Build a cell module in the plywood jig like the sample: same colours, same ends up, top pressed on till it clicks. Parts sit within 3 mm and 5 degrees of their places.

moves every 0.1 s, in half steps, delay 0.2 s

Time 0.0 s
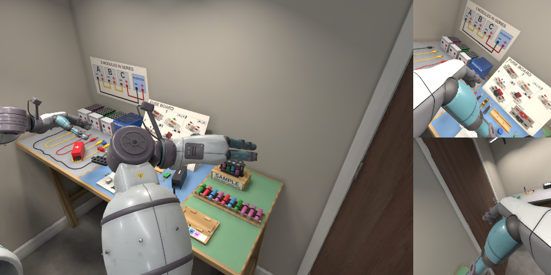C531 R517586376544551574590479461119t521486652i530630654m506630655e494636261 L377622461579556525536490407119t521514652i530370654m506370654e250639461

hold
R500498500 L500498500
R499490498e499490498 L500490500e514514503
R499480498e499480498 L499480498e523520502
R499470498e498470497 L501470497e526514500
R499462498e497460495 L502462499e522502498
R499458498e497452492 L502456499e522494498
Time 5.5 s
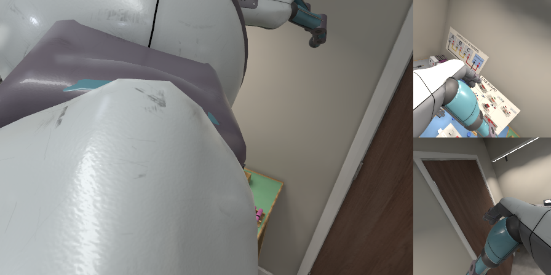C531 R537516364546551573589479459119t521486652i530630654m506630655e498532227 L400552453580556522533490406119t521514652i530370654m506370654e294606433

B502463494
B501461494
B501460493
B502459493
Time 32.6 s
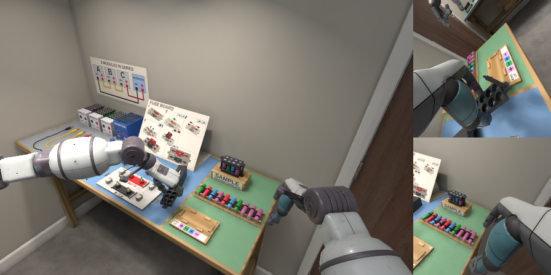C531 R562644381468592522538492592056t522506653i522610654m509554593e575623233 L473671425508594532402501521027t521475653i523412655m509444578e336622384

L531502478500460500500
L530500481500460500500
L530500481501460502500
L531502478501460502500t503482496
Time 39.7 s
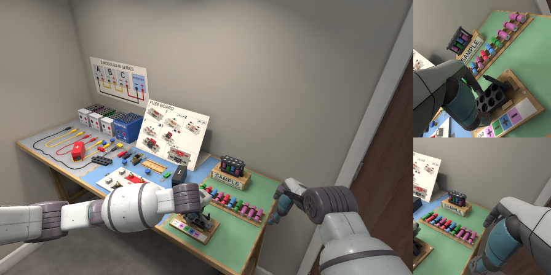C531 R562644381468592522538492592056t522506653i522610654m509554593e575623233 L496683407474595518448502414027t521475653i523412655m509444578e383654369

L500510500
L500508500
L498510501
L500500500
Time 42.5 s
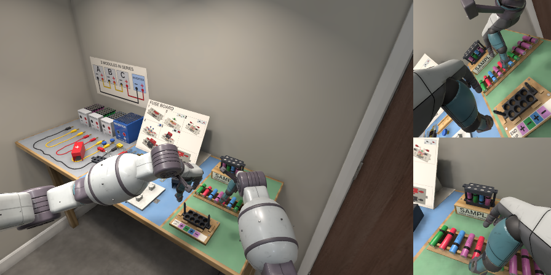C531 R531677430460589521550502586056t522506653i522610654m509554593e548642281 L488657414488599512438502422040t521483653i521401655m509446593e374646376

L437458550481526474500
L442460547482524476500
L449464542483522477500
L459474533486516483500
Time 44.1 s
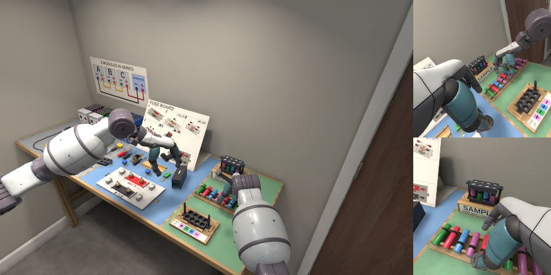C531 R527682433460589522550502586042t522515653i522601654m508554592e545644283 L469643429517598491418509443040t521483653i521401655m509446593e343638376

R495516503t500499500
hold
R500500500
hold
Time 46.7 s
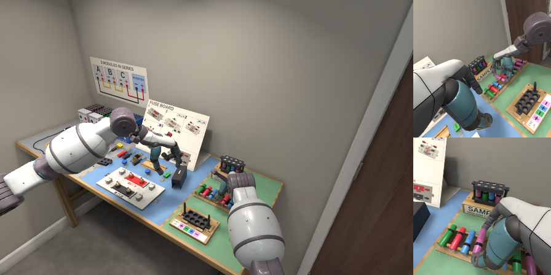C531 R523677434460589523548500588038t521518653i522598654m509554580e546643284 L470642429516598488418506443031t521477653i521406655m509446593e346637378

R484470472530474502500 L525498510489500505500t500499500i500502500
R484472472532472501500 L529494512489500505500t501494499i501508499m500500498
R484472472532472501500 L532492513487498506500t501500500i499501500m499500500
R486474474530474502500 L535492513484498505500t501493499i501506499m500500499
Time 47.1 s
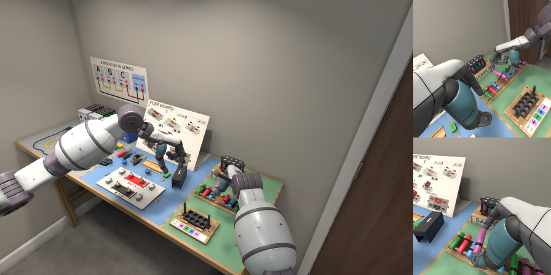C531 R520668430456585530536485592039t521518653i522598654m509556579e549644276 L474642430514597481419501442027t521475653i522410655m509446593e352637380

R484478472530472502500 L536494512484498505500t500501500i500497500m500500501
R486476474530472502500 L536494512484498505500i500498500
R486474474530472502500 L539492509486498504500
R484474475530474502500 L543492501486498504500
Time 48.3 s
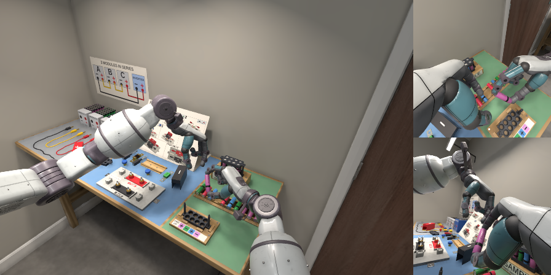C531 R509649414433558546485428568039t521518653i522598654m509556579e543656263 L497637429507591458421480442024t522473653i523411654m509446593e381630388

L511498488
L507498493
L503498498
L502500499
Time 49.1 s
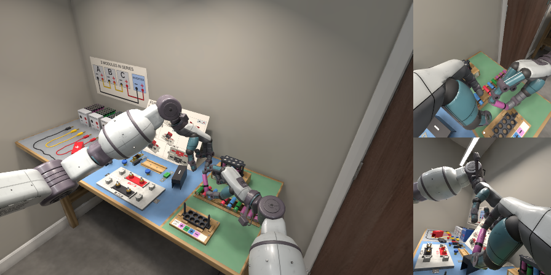C531 R508648412429554545481423561039t521518653i522598654m509556579e540657265 L501636426507591458421480442024t522473653i523411654m509446593e383631388

L521528470499500503500i500503500
L514526474t499497500i500504500
R500498500 L508516483t499497500
L503506493i500504500
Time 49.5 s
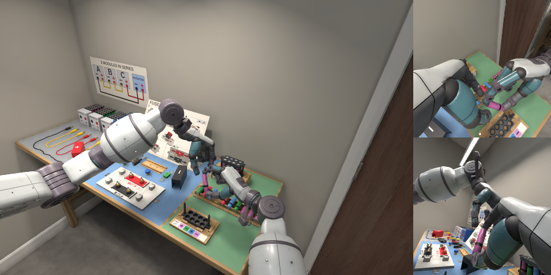C531 R508648412429554545481423561039t521518653i522598654m509556579e540657265 L504640421506591458422479442019t522469653i523414654m509446593e385633386

Lt500497500i500504500
Lt500497500
Lt500497500i500504500
Lt500497500i500504500
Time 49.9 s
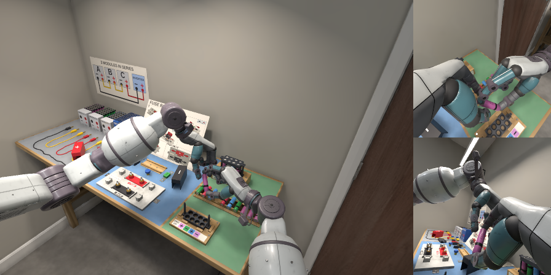C531 R508647412429554545480423561039t521518653i522598654m509556579e540657265 L504641420506591458422479442014t521466653i523418655m509446593e385634386

Lt500497500
Rt502512499i500488499 Lt500497500i500504500
Lt500497500i501504500
Lt500497500i501504500
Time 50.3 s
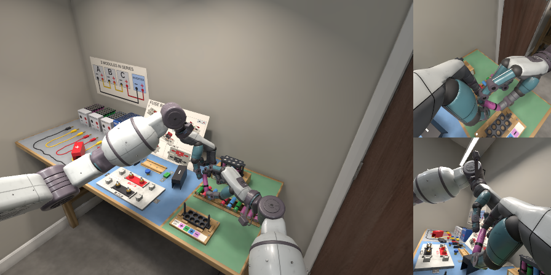C531 R508648412429554545481423561039t521518653i522598654m509556579e540657265 L505641420506591458422479442009t521463653i523422655m509446593e385634386

Lt500497500i500502500
Lt500499500
Lt501495499i501506498m500500498
Lt501491497i502511496m500501496
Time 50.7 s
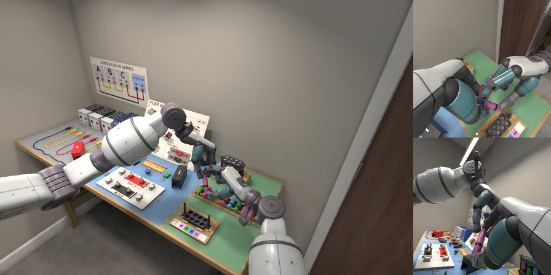C531 R508647412429554545481423561039t522517653i521597654m509556579e540657265 L505641420506591458422479442005t522461653i524425655m509446593e385634386

Lt501490497
Lt501489497i502511497m500500496
Lm500500496
Lm500500496
Lm500500496
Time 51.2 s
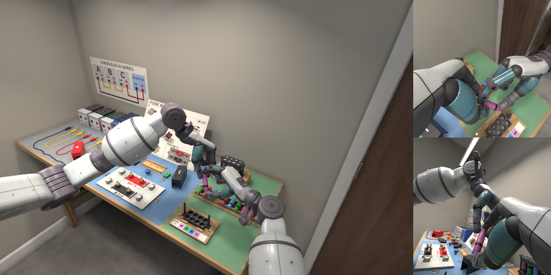C531 R508647412429554545480423561039t522517653i521597654m509556579e540657265 L505641420506591458422479442003t522460653i524426654m509446589e385634386

hold
Rt500513499i502488499 Lm500500496
Rt499510499i501491499
R497502499t500503500i500497500 Lm500500497
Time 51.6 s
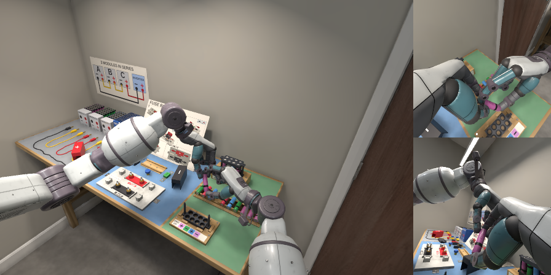C531 R508647412429554545481423561039t523517653i521597654m509556579e540657265 L505641420506591458422479442003t522459653i525426655m509446584e385634386

Rt500499500i499500500 L499502498m500499498
R497502499i500501500
R497502499t500499500 L497502499m500498498
Rt500499500i500501500
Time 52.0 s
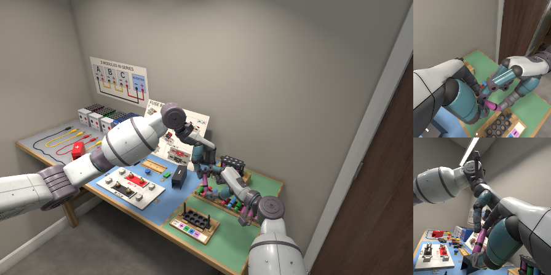C531 R508648412429554545481423561041t522516653i521598655m509556579e540658265 L504642420506591458422479442003t521460653i525426655m509445580e385634386

R499502498t500497500i500503500 L497502499
R499502498t500493500i501508500m500499504 L499502498
R501502497t499491500i500510500m500500507 L499502498
R511492491i500508500m500500507 L499500498
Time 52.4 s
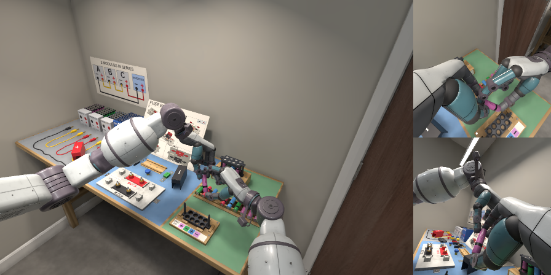C531 R507648412429554545481423561044t523514653i521601655m509556579e540658264 L504642420506591458422479442004t521460653i525426655m509444578e384634386

R525480484i500504500m500500507 L497500499
R548470474497502499500m500499506 L492504505
R562472470493506500500m500499506 L487512509
R564490481484514501500e548470460 L479516508506500501500
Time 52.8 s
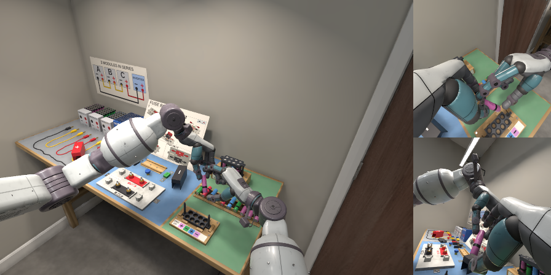C531 R509646410429554545481423561056t522506653i521610655m509555587e541657263 L504642420506591458422479442004t521460653i525426655m509444578e384635386

R552512495477522501500 L478518502512498504500
R545526507471526499500 L481512496519496507500
R540530507471526499500 L487510487521496508500
R541530509471526499500 L490506485523496509500
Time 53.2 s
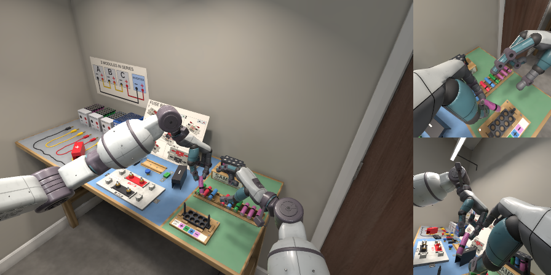C531 R523645407434560546488432572056t522505653i521610655m509554593e553650254 L500645421505593463423481440004t521460653i525426655m509444578e379636385

R543530508472526501500 L491508482525494510500
R541530509472526501500 L492506484525494510500t503490497i501510497
R541528509473526498500 L491508482525494510500
R540528510473526498500 L492508484525494510500
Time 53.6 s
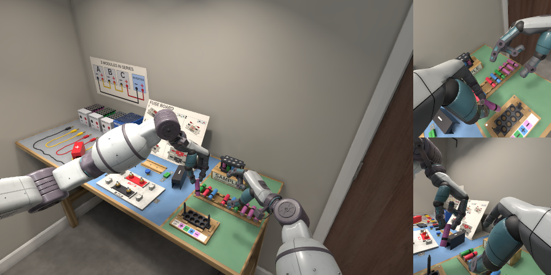C531 R530651409441568544501446584057t522505653i521610655m509554593e559643252 L497647419501597478426486435004t521460653i525426655m509444578e376636385

R543528511471526499500 L492508484525494510500
R543532511471526499500 L491510482526496512500
R543530511471526499500 L491508482526496512500
R543530511471526499500 L492508484525494510500
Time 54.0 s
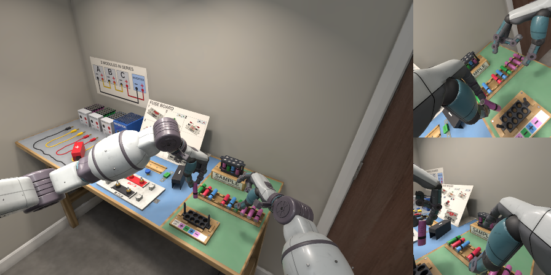C531 R540659411449577538519467592057t522505653i521610655m509554593e567633253 L495649416494600498430494429004t522460653i524426655m509444578e374636384

R543530511471526499500e506482527 L493508485523494509500
R543530511471526499500 L494510487520496509500
R541530512473526498500 L495510489516496506500
R536536512475522497500 L496514493510498505500
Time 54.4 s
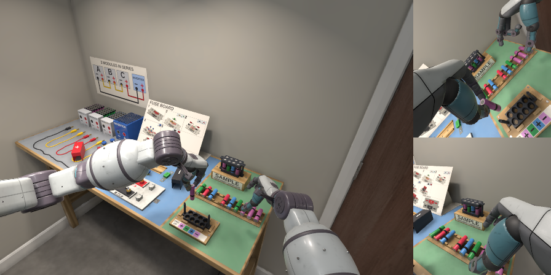C531 R549665412455583532534483593057t522505653i521610655m509554593e568630256 L493650414487598513433501426004t523460653i524426655m509444578e374637384

R530542509477518498500 L498518497
R519542504486512500500
R507538503 L500506500500500500500
R502524499
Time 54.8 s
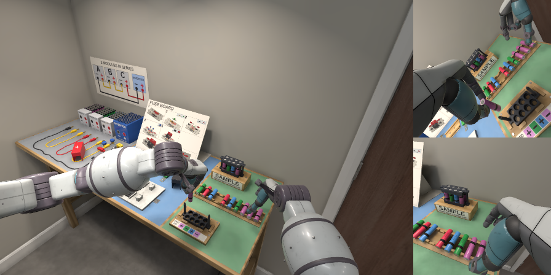C531 R557672414459588523548500588057t522505653i521610655m509554593e567629263 L492653413484596521434505425004t523460653i524426655m509444578e374637384

hold
hold
hold
R488512508t500501500i500498500 L499518498e492502498
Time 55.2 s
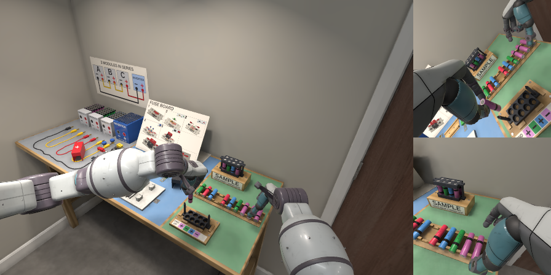C531 R558677414460589522550502586057t522505653i521610655m509554593e566630264 L492654413484596521434505425004t523460653i524426655m509444578e374638383

R478522514t500504500i500496500 L501536497501500497500e486510493
R467534519499500498500t500503500 L501552497e484518486
R466538522t499500500i500499500 L499556498e486520485
R473532517t500502500i500499500 L500548500
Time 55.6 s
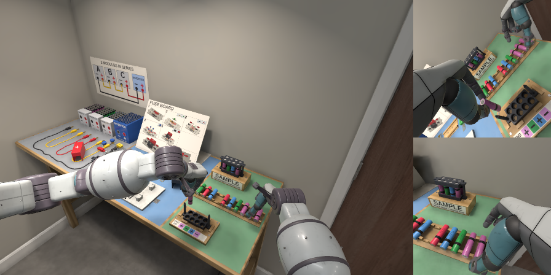C531 R555680416460589522550502586053t522507653i521608655m509554593e563632266 L492659412484597521434505425004t523460653i524426655m509444578e372640382

R485528510t500504500i500496500m500500499 L500540500
R492516503t500500499i500499500m500500501 L502522499
Rt500501500i500499500m500500501 L502508499
Ri500502500m500500501 Lt500490498
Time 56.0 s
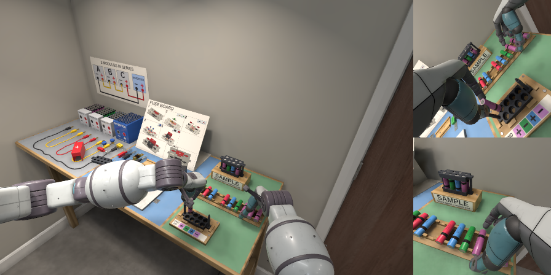C531 R550687419460589521550502586049t522510653i521605655m509554592e561635269 L492668412484597521434506425004t523460653i524426655m509444578e371642380

hold
Rt500502500i500498500
Rt500505500i500495500 L500502500
L499502498
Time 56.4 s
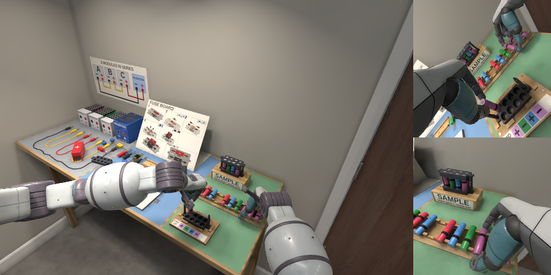C531 R550687419460589521550502586050t522510653i521606655m509554593e561635269 L493668412485597521434506425004t522460653i524426655m509444578e371642380

Rt500505500i500495500 L499504498
Rt500504500i500495500 L500506500
Rt500504500i500495500 L500510500
Rt500499500i500499500 L500510500
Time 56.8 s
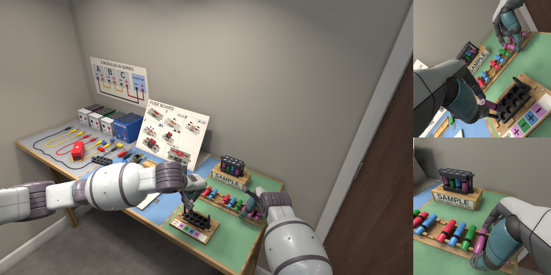C531 R550687419460589521550502586043t522514653i521601655m509554593e561635269 L492669412485597521434506425004t522460653i524426655m509444578e370643379

Rt500504500i501496500m500500499 Lt502489497
Rt500509499i501492499m500499496
Rt500512499i501489499
Rm500500496
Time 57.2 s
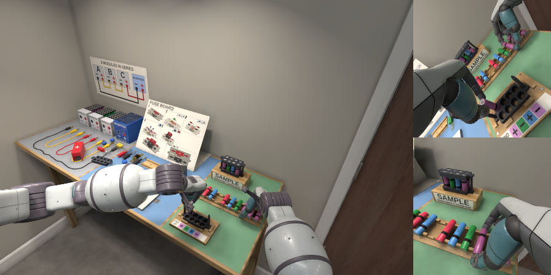C531 R550687419460589521550502586041t522515653i521598655m509554593e561635269 L492671412485597521434506425004t522460653i524426655m509444578e370643379

Rt500513499i501487499m500500496
Rm500500496 L500504500
Rt501513499m500500496 L500510500
Rm500500496 L500512500
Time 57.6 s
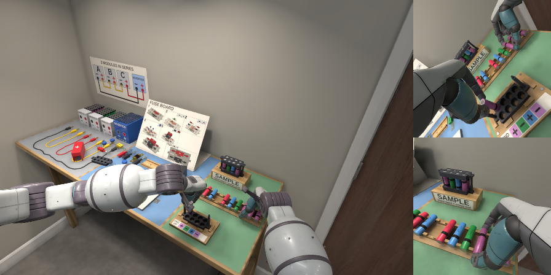C531 R550687419460589521550502586038t521517653i521597655m509554587e560635269 L492671412485597521434506425004t522459653i524426655m509444578e370643379

L500510500
Rm500500496 L500506500
hold
hold
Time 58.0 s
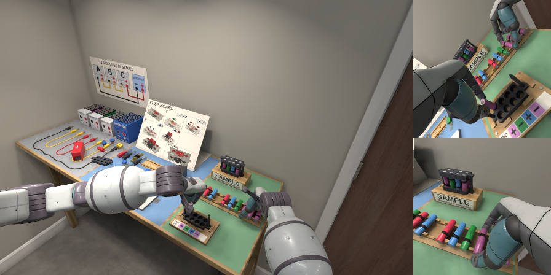C531 R550687419460589521550502586038t521517653i521597655m509554583e561635269 L492672412485597521434506425004t522459653i524426655m509444578e370644378

R501482502m500501498 L500504500500502500500t501495499i501505499
R501460502500502500500 Lt500501500i500501500
R496434500499506506500e517476501 Li500499500
R489426498495510510500 Lt500501500
